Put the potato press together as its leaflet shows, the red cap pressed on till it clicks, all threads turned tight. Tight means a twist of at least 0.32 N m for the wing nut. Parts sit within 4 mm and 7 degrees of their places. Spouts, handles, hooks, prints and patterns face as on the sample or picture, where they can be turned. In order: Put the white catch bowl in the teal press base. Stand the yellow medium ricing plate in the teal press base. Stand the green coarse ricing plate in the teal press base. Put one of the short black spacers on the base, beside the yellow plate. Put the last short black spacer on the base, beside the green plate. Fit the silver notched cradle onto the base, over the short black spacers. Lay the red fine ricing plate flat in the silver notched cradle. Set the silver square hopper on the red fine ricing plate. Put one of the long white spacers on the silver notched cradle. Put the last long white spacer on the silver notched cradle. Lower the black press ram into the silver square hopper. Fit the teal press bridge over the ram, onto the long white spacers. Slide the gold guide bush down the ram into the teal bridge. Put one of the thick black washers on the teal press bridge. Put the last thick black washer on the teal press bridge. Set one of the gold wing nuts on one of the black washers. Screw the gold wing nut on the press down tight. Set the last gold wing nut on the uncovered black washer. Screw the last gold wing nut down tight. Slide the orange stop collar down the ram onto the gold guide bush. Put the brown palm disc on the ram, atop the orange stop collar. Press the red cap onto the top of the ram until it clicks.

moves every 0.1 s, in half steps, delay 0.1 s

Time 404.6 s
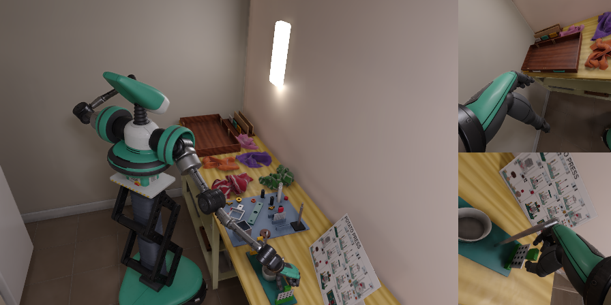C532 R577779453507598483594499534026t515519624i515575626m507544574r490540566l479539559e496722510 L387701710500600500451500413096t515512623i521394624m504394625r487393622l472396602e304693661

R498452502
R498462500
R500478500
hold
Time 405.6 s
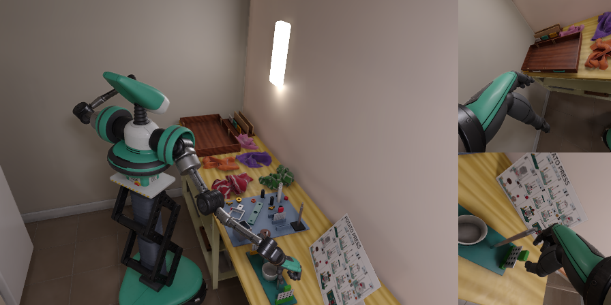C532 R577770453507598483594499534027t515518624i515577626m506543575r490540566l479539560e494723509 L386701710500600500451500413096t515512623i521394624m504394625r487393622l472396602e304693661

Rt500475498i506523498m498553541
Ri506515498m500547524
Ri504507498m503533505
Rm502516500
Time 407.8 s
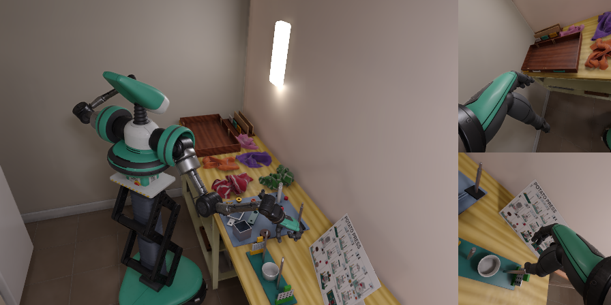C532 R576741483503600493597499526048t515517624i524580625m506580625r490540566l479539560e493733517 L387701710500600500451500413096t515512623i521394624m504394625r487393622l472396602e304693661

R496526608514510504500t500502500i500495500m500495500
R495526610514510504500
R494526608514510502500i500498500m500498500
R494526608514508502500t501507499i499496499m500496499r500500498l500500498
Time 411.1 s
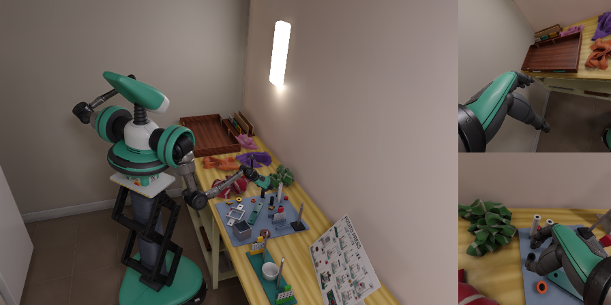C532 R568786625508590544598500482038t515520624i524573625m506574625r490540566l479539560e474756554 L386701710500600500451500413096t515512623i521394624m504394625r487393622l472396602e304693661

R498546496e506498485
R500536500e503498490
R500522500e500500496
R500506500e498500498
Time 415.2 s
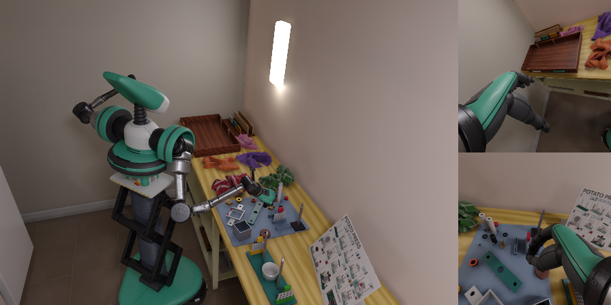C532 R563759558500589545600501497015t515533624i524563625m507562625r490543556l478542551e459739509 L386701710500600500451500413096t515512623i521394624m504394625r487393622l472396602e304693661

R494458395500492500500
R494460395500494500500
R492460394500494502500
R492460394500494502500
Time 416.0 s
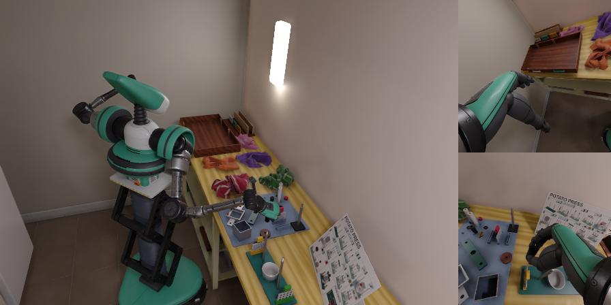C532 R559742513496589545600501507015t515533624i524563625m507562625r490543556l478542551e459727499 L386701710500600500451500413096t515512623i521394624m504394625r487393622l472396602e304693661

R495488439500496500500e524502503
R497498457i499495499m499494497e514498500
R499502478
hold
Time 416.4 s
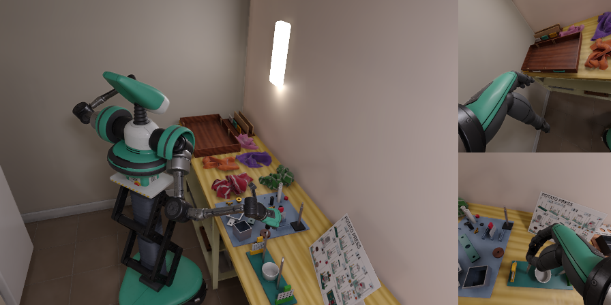C532 R559740502495589546600501509015t515533624i524563625m506562625r490543556l478542551e462727500 L387701710500600500451500413096t515512623i521394624m504394625r487393622l472396602e304693661

R500500500
Rt501509498m500495498
Rt500507498i500495499m500496498
Ri500496499
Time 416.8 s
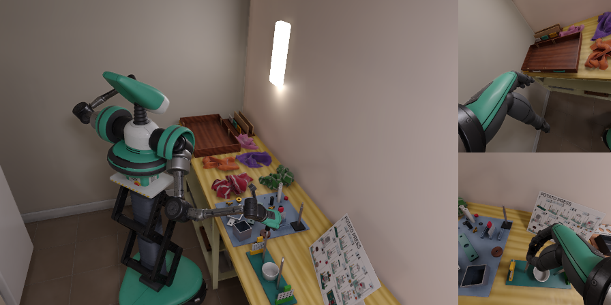C532 R558740501495589545600501509015t515533625i523563625m506562625r490543556l478542551e462727499 L386701710500600500451500413096t515512623i521394624m504394625r487393622l472396602e304693661

Rt500508498
R500498500500498500500
hold
hold
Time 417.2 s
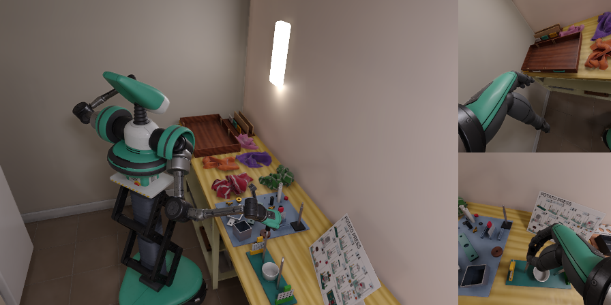C532 R558740501495589545600501510015t515532625i524563625m506562625r490543556l478542551e462726499 L386701710500600500451500413096t515512623i521394624m504394625r487393622l472396602e304693661

hold
hold
R500502500
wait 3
R500502500
R498506500
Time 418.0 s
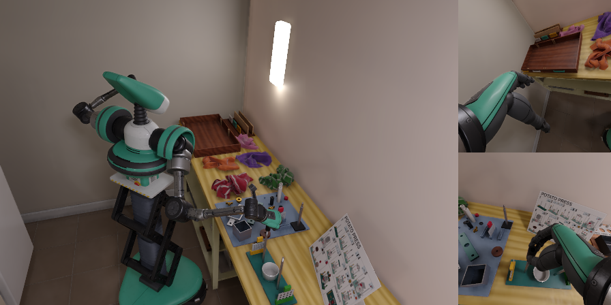C532 R559740501495589545600501510015t515532625i524563625m506562625r490543556l478542551e462727499 L386701710500600500451500413096t515512623i521394624m504394625r487393622l472396602e304693661

R498510502498500502500
R498510502
R500510500
R500512500
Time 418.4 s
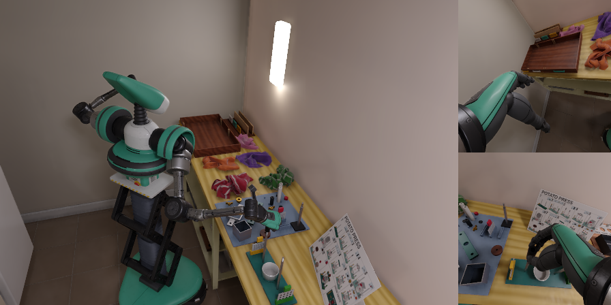C532 R558742501494589544599502510015t515532625i524563625m506562625r490543556l478542551e462727500 L386701710500600500451500413096t515512623i521394624m504394625r487393622l472396602e304693661

R500512500
R500512500
R500510500
R500510500
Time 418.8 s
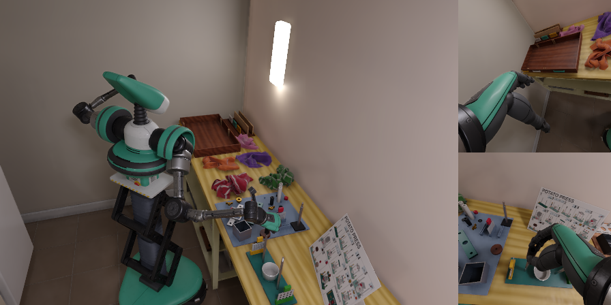C532 R558745501494589544599502510015t515532625i524563625m506562625r490543556l478542551e461728500 L386701710500600500451500413096t515512623i521394624m504394625r487393622l472396602e304693661

R500510500
R500512500
R500512500
R500512500
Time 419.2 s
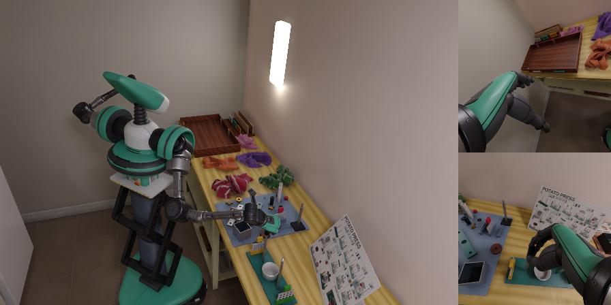C532 R558747501494589544600502510015t515532625i524563625m506562625r490543556l478542551e461729501 L386701710500600500451500413096t515512623i521394624m504394625r487393622l472396602e304693661

R500510500m500497499
hold
hold
hold
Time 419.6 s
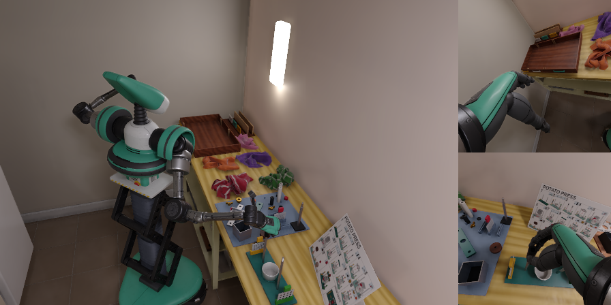C532 R558749501494589544599502510015t515532625i524563626m506562625r490543556l478542551e461729501 L386701710500600500451500413096t515512623i521394624m504394625r487393622l472396602e304693661

hold
R500520502
R500544502
R500560500
R498566500
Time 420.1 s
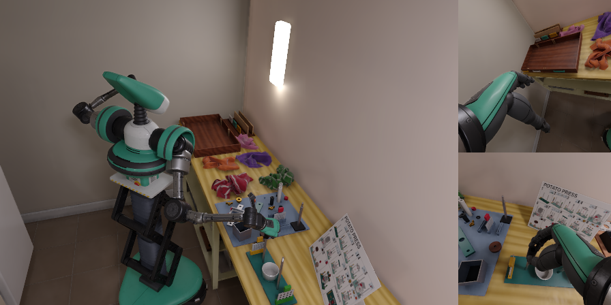C532 R558755502494589544599502510015t515532625i524563626m506562625r490543556l478542551e460732503 L386701710500600500451500413096t515512623i521394624m504394625r487393622l472396602e304693661

R498568500
R500568500
R500568500i499495498
R500568500
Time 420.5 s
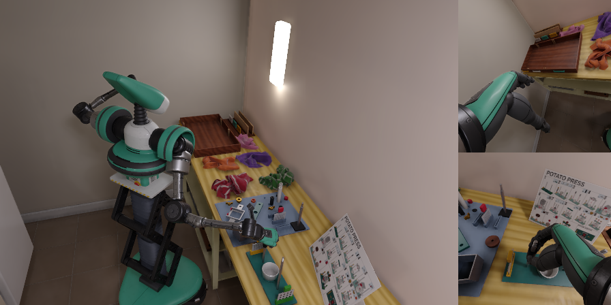C532 R558770502494589545599501510015t515532625i524563625m506562625r490543556l478542551e460736507 L386701710500600500451500413096t515512623i521394624m504394625r487393622l472396602e304693661

R500568500
R500566500t501509497
R500562500
R500556500
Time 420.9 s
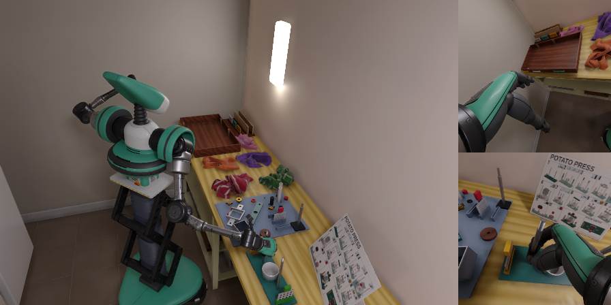C532 R558782502494589545599501510015t515532625i524562625m506562625r490543556l478542551e460739509 L386701710500600500451500413096t515512623i521394624m504394625r487393622l472396602e304693661

R500546500
R500534500t501510498
R500516500m500496499
R500504500
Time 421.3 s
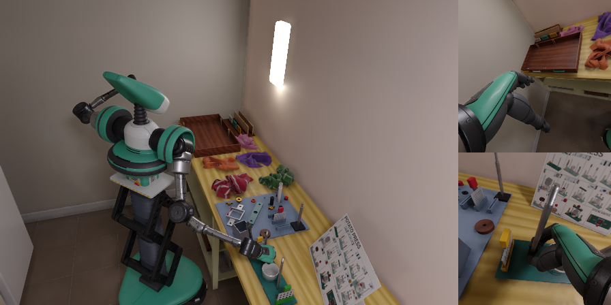C532 R558793502494589545600501510015t515532624i524563625m506562625r490543556l478542551e462741512 L387701710500600500451500413096t515512623i521394624m504394625r487393622l472396602e304693661

Rt501510497i499494499
hold
Rt501508498i499495499m500497499
Rt500502499i500498499m500499499
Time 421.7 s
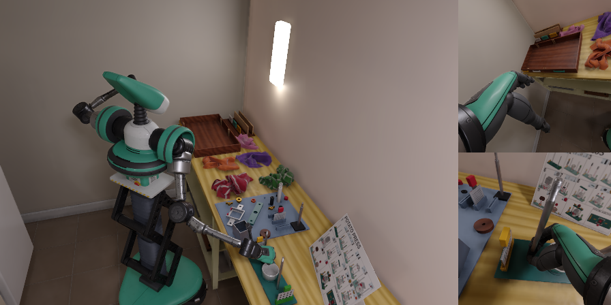C532 R558793502495589544600501510015t515533625i524563626m506563625r490543556l478542551e462741512 L386701710500600500451500413096t515512623i521394624m504394625r487393622l472396602e304693661

Rt500499500i500501499m500501500
Rt500499500i500502500
Rt500499500i500502500m500502500
Rt500498500i500502500m500503500
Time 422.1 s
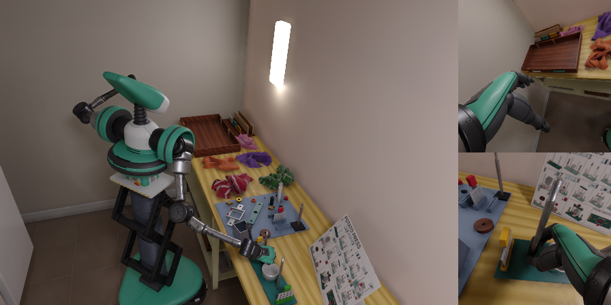C532 R558793502495589544600501510018t515531625i524565625m506564625r490543556l478542551e462741512 L386701710500600500451500413096t515512623i521394624m504394625r487393622l472396602e304693661

Rt500493500i500505500m500506500r500499501l500499501
Rt500492500i500507500m500506500r500499502l501498504
Ri500504500r500498506l500499503
Rr500499504l501498505
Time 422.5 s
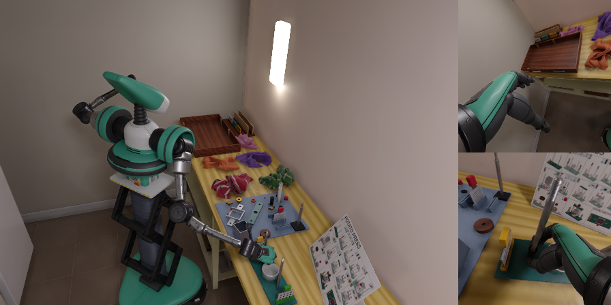C532 R558793502495589544600501510031t515524625i524571625m506570625r490542558l478541553e462741512 L386701710500600500451500413096t515512623i521394624m504394625r487393622l472396602e304693661

Rr500497504l500500503
Rr500498503l500500503
Rr500499503l500500502
hold
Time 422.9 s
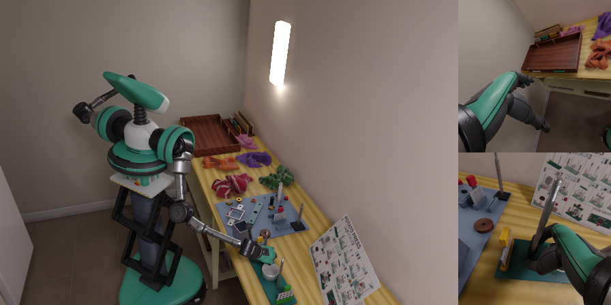C532 R558793502495589544600501510033t515522625i524571625m506571625r490539563l478540557e462741512 L386701710500600500451500413096t515512623i521394624m504394625r487393622l472396602e304693661

hold
R500474500r500501501l501500501
R500446500r500501501
R500420500r500501501
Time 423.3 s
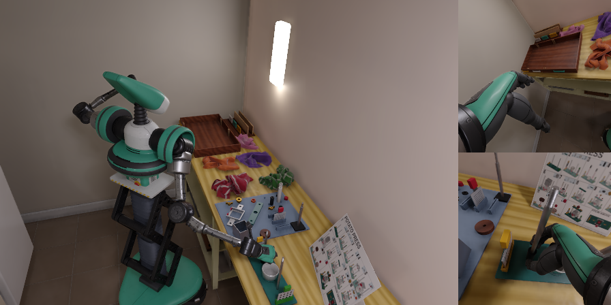C532 R558788502495589544600501510034t515522625i524571625m506571625r490540565l479540559e461740511 L387701710500600500451500413096t515512623i521394624m504394625r487393622l472396602e304693661

R500406500l500499501
R500396504500502498500r500500501
R501392510
R504394521502504500500
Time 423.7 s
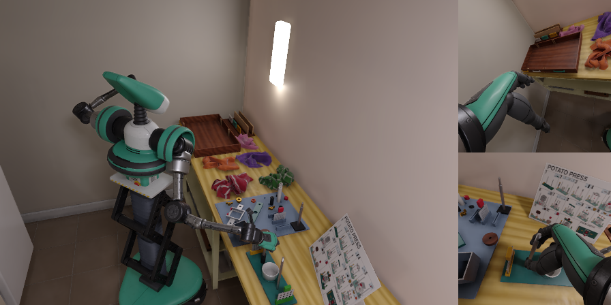C532 R558770502496590544600500509034t515522625i524571625m506571625r490540566l479539560e459737507 L386701710500600500451500413096t515512623i521394624m504394625r487393622l472396602e304693661

R508400535502506502500t500498500i500502500m500503500
R512418556502512500500
R515438576502516500500i500502500
R517470593504520500500
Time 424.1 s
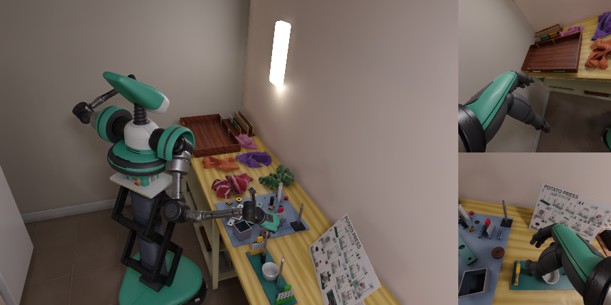C532 R561749514499589545600501500037t515521625i524573625m506574625r490540566l479539560e458734505 L386701709500600500451500413096t515512623i521394624m504394625r487393622l472396602e304693661

R519500601504522500500
R518524603504522498500
R519534601504520498500
R519538599504520498500
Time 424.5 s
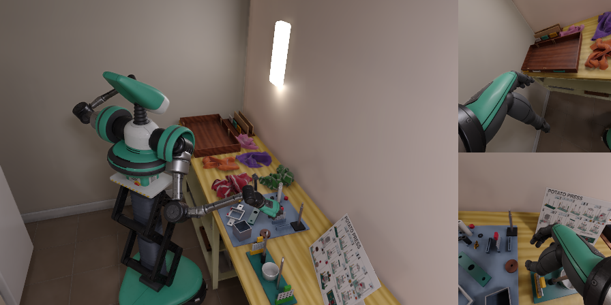C532 R565752535506588547599501485038t515521625i524573625m506574625r490540566l479539560e458739510 L386701710500600500451500413096t515512623i521394624m504394625r487393622l472396602e304693661

R519538599502522500500
R519540601502522500500
R519540601502522498500
R517540599502522498500
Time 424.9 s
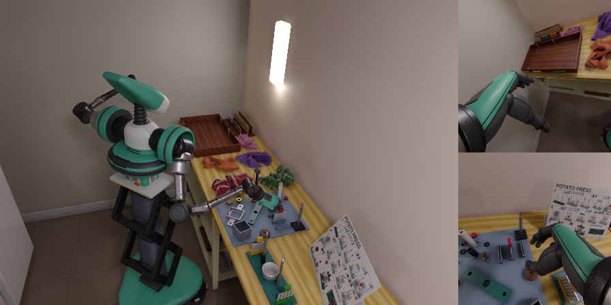C532 R569760557514588546595502469038t515521625i524573625m506574625r490540566l479539560e461747520 L386701710500600500451500413096t515512623i521394624m504394625r487393622l472396602e304693661

R517538599502520498500e520532557
R519540599502520498500e523528563
R519540599502522498500e524528571
R519538599502522498500e526522567
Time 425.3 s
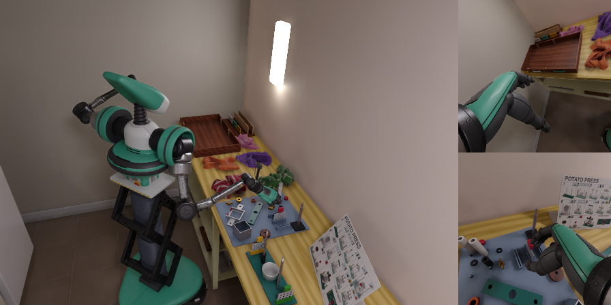C532 R573769578522587545589501454038t515521625i524573625m506574625r490540566l479539560e466753534 L386701710500600500451500413096t515512623i521394624m504394625r487393622l472396602e304693661

R519538599502522498500e534514556
R519538597502520498500e533510560
R517540593502520498500e526510571
R513538582502518498500e523506565
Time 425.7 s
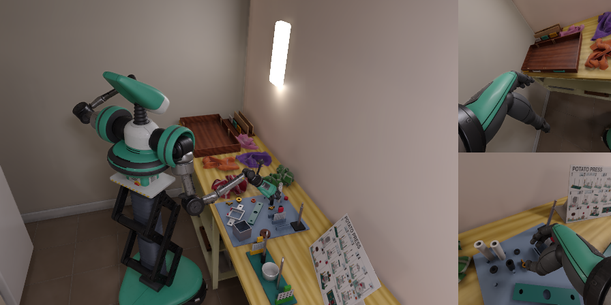C532 R578777599530586542581501441038t515521625i524573625m506574625r490540566l479539560e472756548 L387701710500600500451500413096t515512623i521394624m504394625r487393622l472396602e304693661

R510538568502514498500e521500547
R507536543500508498500e520498522
R505532525500504500500e513498510
R503522508500502500500
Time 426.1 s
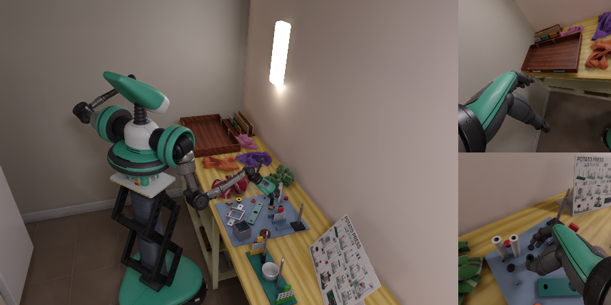C532 R580784609534585540576500435038t515521625i524573625m506574625r490540566l479539560e476756554 L387701710500600500451500413096t515512623i521394624m504394625r487393622l472396602e304693661

hold
hold
hold
hold
R498516500502500500500
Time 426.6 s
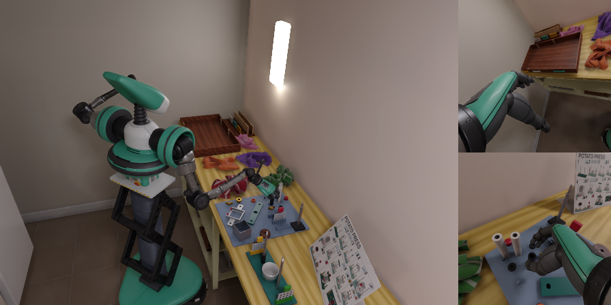C532 R580786609534585540576500435038t515521625i524573625m506574625r490540566l479539560e476756554 L386701710500600500451500413096t515512623i521394624m504394625r487393622l472396602e304693661

R498532500
R498536498
R498528500
R498516500
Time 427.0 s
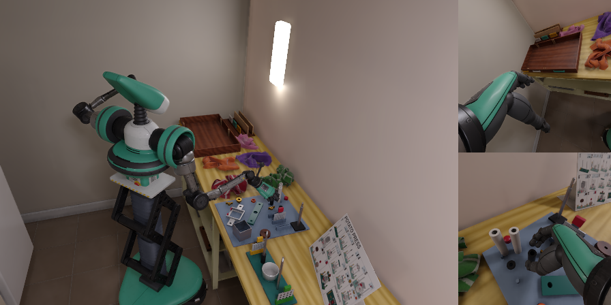C532 R580791609534585540576501435038t515521625i524573625m506574625r490540566l479539560e475756554 L387701710500600500451500413096t515512623i521394624m504394625r487393622l472396602e304693661

hold
hold
R500500500t500504500i500498500m500498500
Rt500506500i500496500m500495500
Rt500506500i500496500
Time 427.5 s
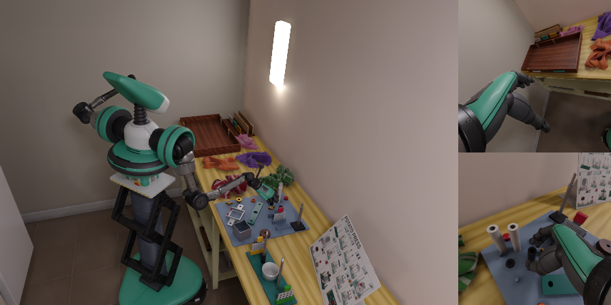C532 R580793609534585541576501435037t515521625i524573625m506573625r490540566l479539560e475756555 L386701710500600500451500413096t515512623i521394624m504394625r487393622l472396602e304693661

Rt500506500i500496500m500495500
Rt500505500i500496500m500495500
Rt500505500i500496500m500495500
Rt500505500i500496500m500495500
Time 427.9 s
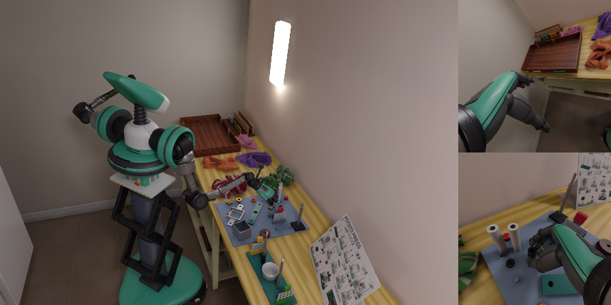C532 R580793609534585541576501435023t515529625i524567625m506567625r490540566l479539560e475756555 L386701710500600500451500413096t515512623i521394624m504394625r487393622l472396602e304693661

Rt500505500i500496500m500495500
Rt500501500i500495500m500498500
Rt500503499i499499500
Rt501508497i499498499m500498498r500500498l500500499
